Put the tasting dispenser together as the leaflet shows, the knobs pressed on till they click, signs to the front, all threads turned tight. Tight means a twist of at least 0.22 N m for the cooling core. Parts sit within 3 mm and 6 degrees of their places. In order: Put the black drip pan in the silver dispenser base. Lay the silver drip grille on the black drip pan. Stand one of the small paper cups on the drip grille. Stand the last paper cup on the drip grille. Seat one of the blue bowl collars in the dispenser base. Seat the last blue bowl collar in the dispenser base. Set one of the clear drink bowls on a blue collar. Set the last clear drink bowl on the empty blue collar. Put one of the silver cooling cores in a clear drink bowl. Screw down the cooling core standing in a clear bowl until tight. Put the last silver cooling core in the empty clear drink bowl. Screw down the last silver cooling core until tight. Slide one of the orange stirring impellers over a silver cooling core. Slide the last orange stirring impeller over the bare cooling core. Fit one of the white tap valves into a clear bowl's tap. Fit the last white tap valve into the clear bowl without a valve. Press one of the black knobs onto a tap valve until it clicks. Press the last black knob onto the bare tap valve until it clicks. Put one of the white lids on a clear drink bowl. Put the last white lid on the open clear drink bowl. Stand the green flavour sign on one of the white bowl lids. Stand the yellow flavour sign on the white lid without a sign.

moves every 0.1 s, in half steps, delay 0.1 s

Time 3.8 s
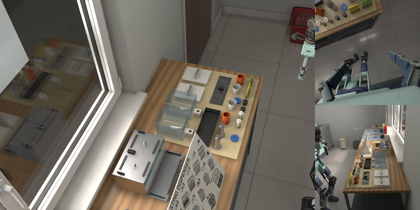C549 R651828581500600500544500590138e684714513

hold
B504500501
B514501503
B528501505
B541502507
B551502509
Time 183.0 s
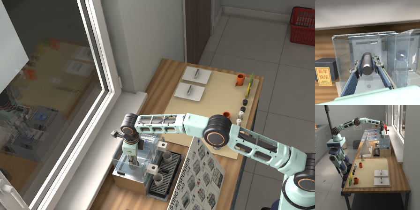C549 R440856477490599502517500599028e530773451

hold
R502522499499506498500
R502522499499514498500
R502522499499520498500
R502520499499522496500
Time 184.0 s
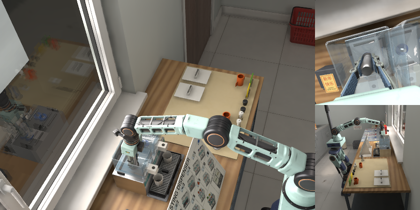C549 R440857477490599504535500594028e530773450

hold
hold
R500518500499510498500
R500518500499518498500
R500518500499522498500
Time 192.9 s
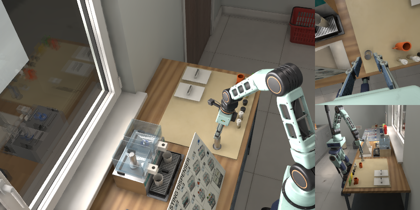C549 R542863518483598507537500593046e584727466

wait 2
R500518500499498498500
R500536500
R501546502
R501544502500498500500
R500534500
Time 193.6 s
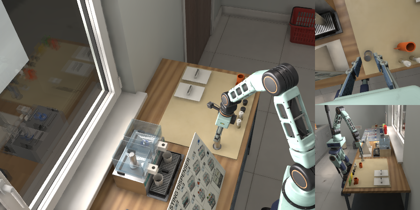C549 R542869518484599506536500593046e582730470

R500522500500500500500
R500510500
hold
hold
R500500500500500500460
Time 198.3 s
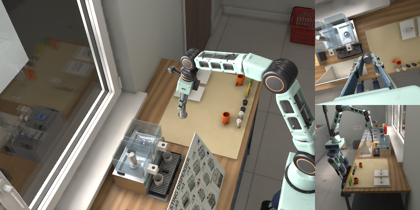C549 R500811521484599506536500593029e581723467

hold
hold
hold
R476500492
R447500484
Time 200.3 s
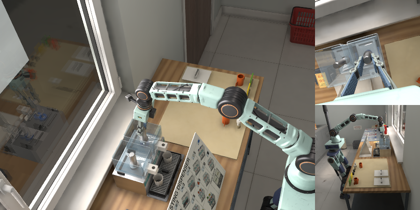C549 R453836507484598506536500593029e545757469

hold
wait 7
R500498500
hold
hold
hold
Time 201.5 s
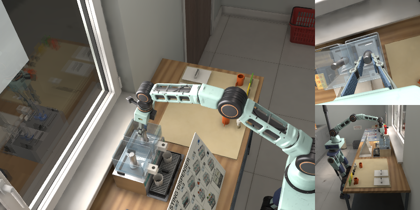C549 R453838507484598507536500593029e545757469

R497504499499500498500
R497510499
R498514501
R500512500
R500510500
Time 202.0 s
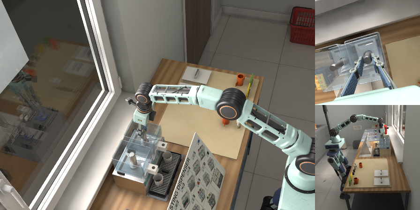C549 R452840507484599506536500593029e544758470

R500508500
R499504498
hold
hold
R499504498500500500514
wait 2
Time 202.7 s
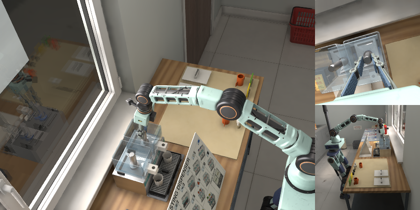C549 R452841507484599506536500593030e544759470

hold
R501492502499500496500
R499482503496500489500
R498482501498478488500
R500492500505438492500
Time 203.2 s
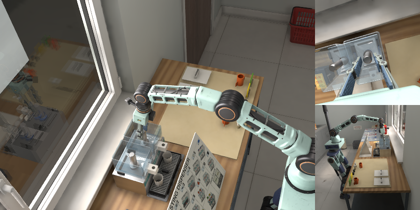C549 R452840507488599505536500593043e541763470

R503496501509410495500
R501498497509400496500
R500502500509400496500
R501500502509400496500
R500500500509402496500
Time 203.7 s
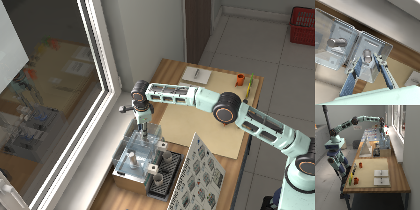C549 R452839507490599504459492591043e541766472

R497500499509400496500
R500500500509400496500
R501500502509400496500
R500498500509400496500
R499500498509400496500
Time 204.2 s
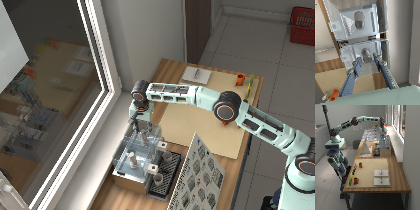C549 R452839507490599504402490518043e542767474

R500500500509400496500
R501500502509400496500
R500500500509400496500
R499502498509400496500
R500502500507422497500
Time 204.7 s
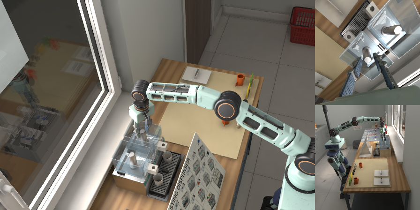C549 R452838507491599504428496430043e542768476

R500500500504464499500
hold
hold
hold
R499500503500500500483
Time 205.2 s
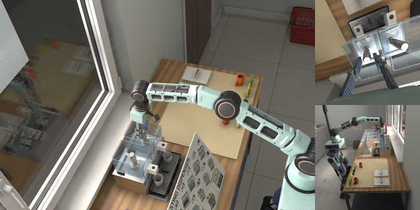C549 R452839507491599504457499410043e542768477

hold
hold
R501500497
R501500497498524501500
R501500497493568503500
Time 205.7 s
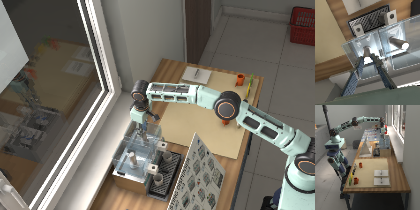C549 R452839507491599504455499411029e542768477

R499500498491598504495
R499500498491606504500
R499500498489608504500
R499500498490608506500
R499500498490606506500
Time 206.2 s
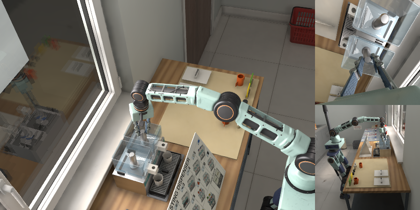C549 R452839507491600504402492483029e541768475

R499500498490604506500
R497500499490608506500
R497500499489608504500
R497500499489606504500
R497500499491606505500
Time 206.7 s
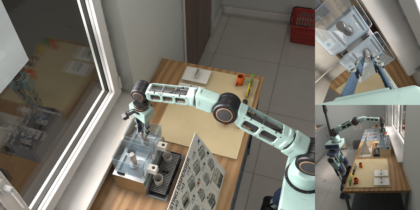C549 R452839507491600503435492575029e541768473

R499500498491606505500
R500500500491608504500
R500500500489606504500
R500500500489606504500
R499500498489606504500
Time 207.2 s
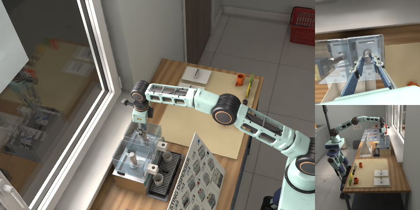C549 R452839507491599504529499596029e540767470

R499502498491608504500
R499502498491606504500
R499502498490608506500
R499500498490606506500
R499500498490608506500
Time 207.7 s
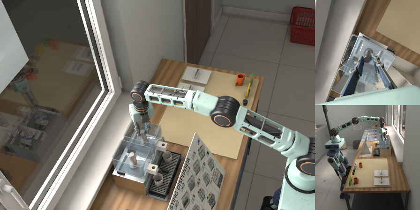C549 R452839507491599505597508524029e539767468

R497500499490606506500
R498500501490608506500
R498500501490608506500
R500500500490606506500
R499500498491606505500
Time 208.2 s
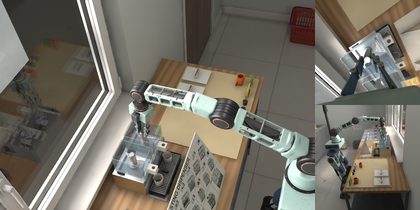C549 R452839507491600503571509430029e538768466

R499500498491606504500
R500500500491606504500
R500500500491606504500
R500500500493582503500
R500500500496538501500
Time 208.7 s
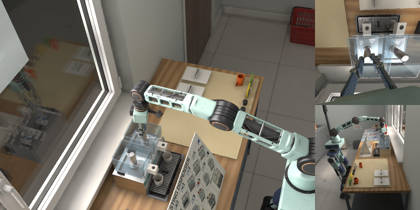C549 R452839507491599504480502402029e537767464

R500502500498510501500
hold
hold
R500500500500500500511
hold
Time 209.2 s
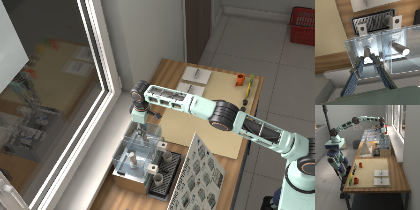C549 R452839507491599504471501404029e537768464

hold
R500500500
R500500500502476499500
R500500500506434498500
R500500500507406497500
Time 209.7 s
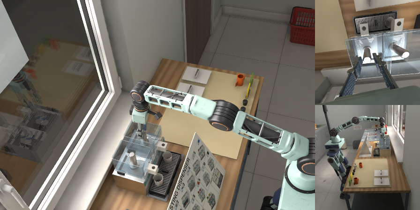C549 R452839507491599504485503401040e537768464

R501500502509398496500
R500500500509398496500
R499500498509396496500
R500500500509394496500
R501500502509396496500
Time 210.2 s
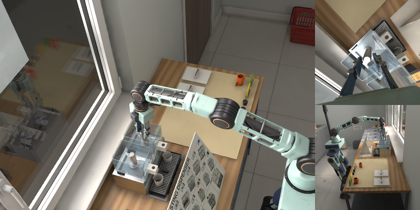C549 R452839507490599504573510432040e538767466

R500500500509396496500
R500500500509398496500
R500500500511396496500
R500500500511396496500
R499500498509398495500
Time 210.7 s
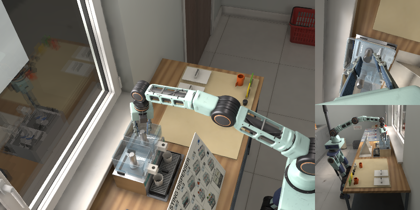C549 R452839507490599504596508525040e539766468

R500500500509396495500
R501502502509396496500
R500500500509396496500
R499498498509396496500
R500500500509398496500
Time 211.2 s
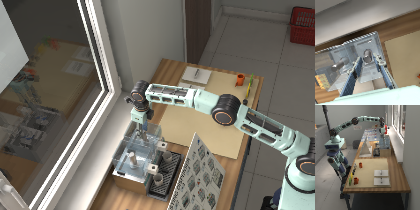C549 R452839507491599504532499595040e540767470

R501500502509398496500
R500500500509396496500
R500500500509398496500
R500500500509398496500
R500500500509398496500
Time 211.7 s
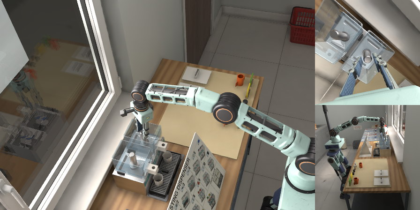C549 R452839507490599503439491578040e541767472

R499500498509396496500
R500500500511396496500
R501500502511396496500
R500500500509398496500
R500500500509398496500
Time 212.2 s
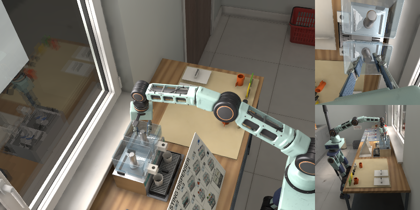C549 R452839507491599504401491491040e541767474

R500500500509396496500
R500500500509398496500
R500500500507420497500
R499500498504462499500
hold
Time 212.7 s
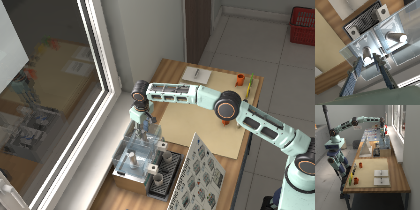C549 R452839507491599504441498419040e542768476

hold
hold
R500500500500500500486
hold
hold
hold
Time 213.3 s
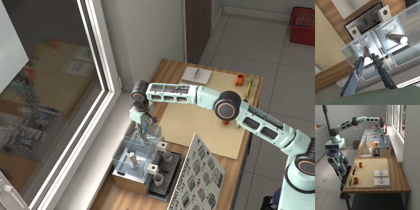C549 R452839507491599504442498419029e542768476

R497500499496524501495
R497500499493566503500
R499502498491594504500
R499502498491604504500
R499502498490602506500
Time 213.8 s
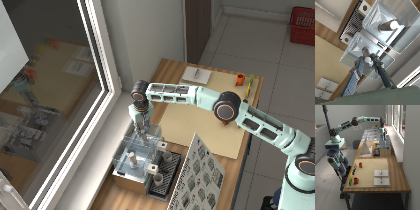C549 R452839507491600504409494459029e541768475

R499502498490602506500
R497500499489602504500
R497500499489604504500
R497500499491604505500
R499500498491604505500
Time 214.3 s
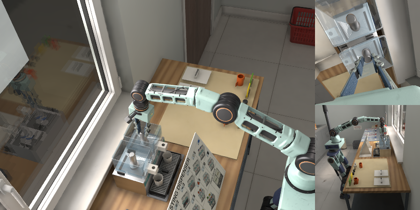C549 R452839507491600504416491554029e541768473

R499500498491604504500
R500500500491604504500
R500500500491602504500
R500500500490602506500
R500502500489604504500
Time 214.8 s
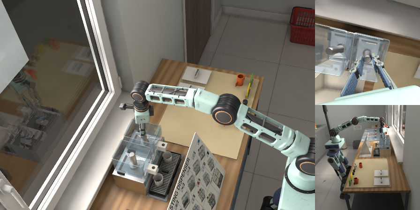C549 R452839507491599504499496600029e540767471

R499502498491604504500
R499502498491604504500
R499502498489604504500
R499502498489604504500
R499502498489604504500
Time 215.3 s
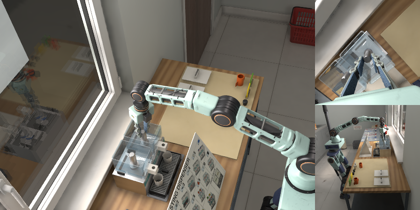C549 R452839507491600504583505555029e539767468

R499500498490604506500
R499500498490604506500
R498500501490604506500
R498500501491602505500
R498500501491604505500
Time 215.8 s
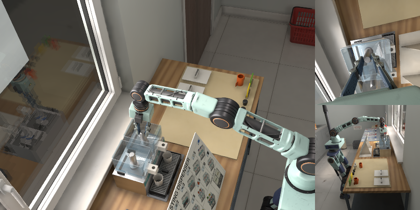C549 R452839507491600503591509461029e538768467

R500500500491604505500
R500500500491602505500
R500500500491602504500
R500500500491604504500
R500500500491604504500
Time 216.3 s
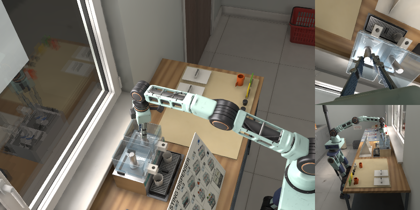C549 R452839507491599504517505402029e537767464

R500500500493582503500
R500500500496540501500
hold
hold
R500500500498500501511
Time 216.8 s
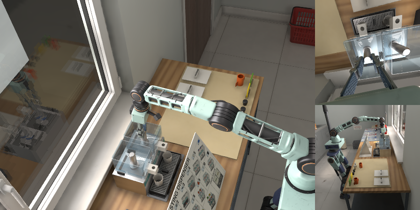C549 R452839507491599504471501404029e537768463

hold
hold
hold
R500500500502492499500
R500500500504456499500
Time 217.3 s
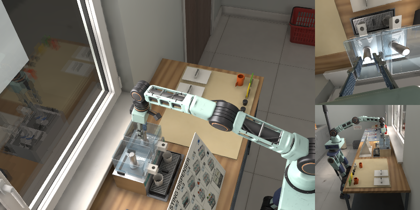C549 R452839507491599504471501404040e537768463

R500500500507416497500
R501500502509400496500
R500500500509398496500
R500500500509398496500
R500500500509396496500
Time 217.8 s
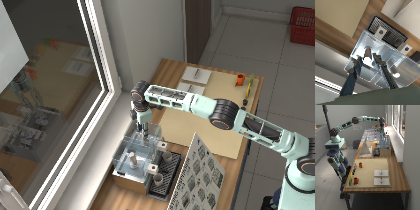C549 R452839507490599504550508414040e537767465

R500500500509396496500
R500500500509396496500
R500500500509398496500
R500500500509398496500
R500500500509396496500
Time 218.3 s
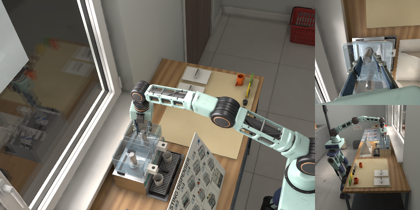C549 R452839507490599504599510495040e538767467

R500500500509396496500
R500500500511396496500
R500500500511396496500
R500500500509396496500
R500502500509396495500
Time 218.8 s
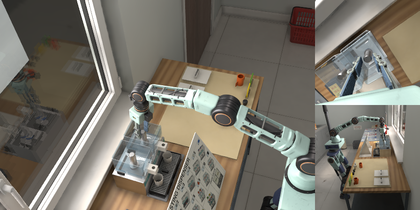C549 R452839507490599504558502581040e539766469

R500502500509396495500
R500500500509398496500
R500498500509396496500
R500498500509398496500
R500502500509398496500
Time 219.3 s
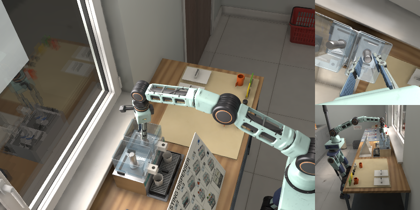C549 R452839507491600504464493593040e540767471

R500500500509398496500
R500498500509396496500e506504515
R499500498509398496500
R500500500509396496500
R500500500509398496500
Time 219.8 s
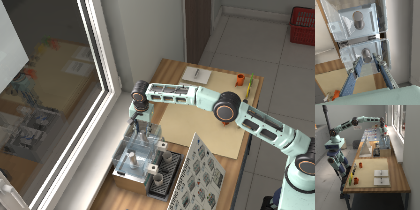C549 R452839507491600504403490521040e541768474

R500500500509396496500
R500502500509396496500
R500502500509396496500
R500500500509404496500
R500500500506442498500
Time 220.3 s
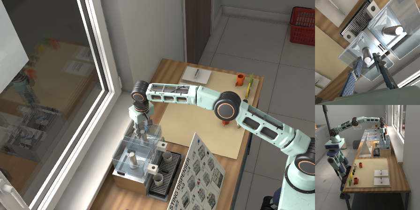C549 R452840507491600504429496430040e542769476

R500500500502480499500
hold
hold
R500498500500500500486
hold
hold
